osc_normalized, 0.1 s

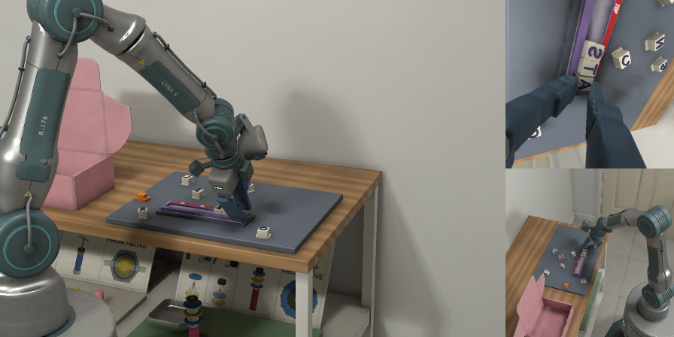R 416 -330 49, 45 -11 -89, 87 -20 46, 18. Base. Camera -1210 -671 739, 92 18 -34, 18 -98 -2

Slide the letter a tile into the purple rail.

[0.007, 0.029, 0.001, 0.000, 0.000, 0.000, 0.62, 0.000, 0.000, 0.000]
